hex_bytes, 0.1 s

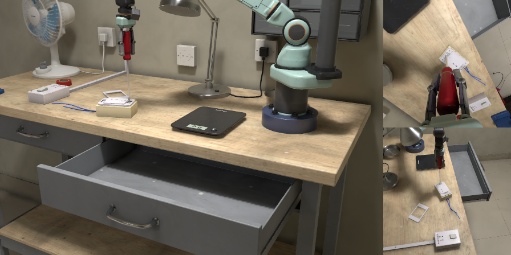R -205 247 1380, -2 100 0, -73 -1 -69, 27. Camera 617, 0 35 94, 100 0 0

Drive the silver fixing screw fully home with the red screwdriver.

8008008008157F255EFFF
